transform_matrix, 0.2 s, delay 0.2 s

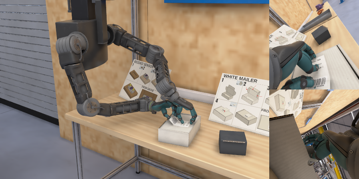R 542 -59 102, 68 -61 -42, 65 22 73, 16, tips 15 31 125, 21 62 125, 4 63 126, -13 63 122. L 615 -73 89, 8 1 -100, -99 -14 -8, 29, tips 16 -28 122, 21 -71 125, 4 -71 125, -12 -71 122. Base. Camera 909 -1543 758, -35 88 -31, 93 36 -2
right matrix: 0.349 0.649 0.676 0.542 0.764 0.221 -0.607 -0.059 -0.543 0.728 -0.418 0.102; gripper: 0.016; thumb: 0.015 0.031 0.125; index: 0.021 0.062 0.125; middle: 0.004 0.063 0.126; ring: -0.013 0.063 0.122
left matrix: 0.140 -0.987 0.084 0.615 -0.990 -0.140 0.006 -0.073 0.005 -0.084 -0.996 0.089; gripper: 0.029; thumb: 0.016 -0.028 0.122; index: 0.021 -0.071 0.125; middle: 0.004 -0.071 0.125; ring: -0.012 -0.071 0.122
base: 0.000 0.000 0.000

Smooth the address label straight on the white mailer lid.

right matrix: 0.349 0.649 0.676 0.541 0.763 0.221 -0.607 -0.060 -0.544 0.728 -0.418 0.101; thumb: 0.014 0.031 0.124; middle: 0.004 0.063 0.125
left matrix: 0.140 -0.988 0.060 0.604 -0.990 -0.140 0.008 -0.075 0.000 -0.061 -0.998 0.081; gripper: 0.046; thumb: 0.016 -0.013 0.125; index: 0.021 -0.072 0.125; middle: 0.004 -0.072 0.125; ring: -0.012 -0.072 0.122
